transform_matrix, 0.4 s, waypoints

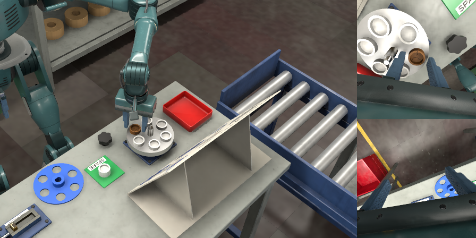R 394 -134 170, 0 0 -100, 0 100 0, 110. L 536 253 72, -1 0 -100, -74 -67 1, 44. Base. Camera 1363 -247 1151, -53 43 -73, 56 83 7
right matrix: -1.000 0.000 0.000 0.394 0.000 1.000 0.000 -0.134 0.000 0.000 -1.000 0.170; gripper: 0.110
left matrix: 0.671 -0.742 -0.007 0.536 -0.742 -0.671 -0.001 0.253 -0.004 0.006 -1.000 0.072; gripper: 0.044
base: 0.000 0.000 0.000

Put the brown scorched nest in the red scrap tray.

right matrix: -1.000 0.000 0.000 0.394 0.000 1.000 0.000 -0.134 0.000 0.000 -1.000 0.171
left matrix: 0.674 -0.739 -0.006 0.535 -0.739 -0.674 -0.001 0.253 -0.003 0.005 -1.000 0.061
